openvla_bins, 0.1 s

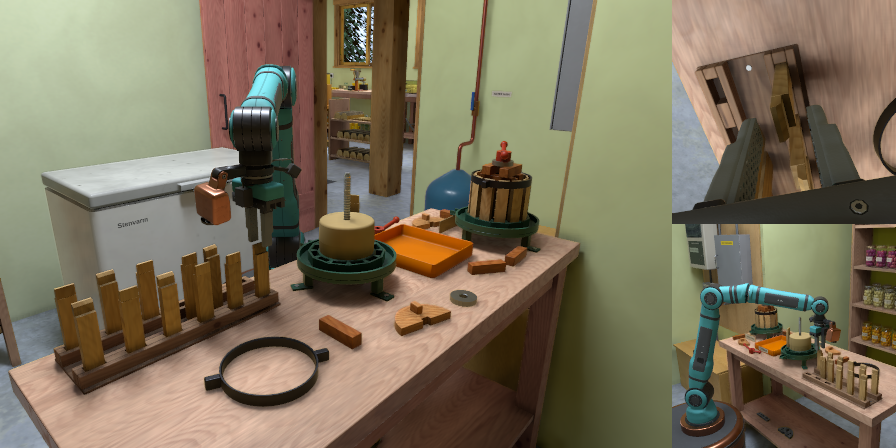R -158 29 978, 0 95 32, 73 22 -64, 34. Base. Camera 500, 0 -95 -32

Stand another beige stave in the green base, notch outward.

127 133 130 128 128 128 79 128 128 128
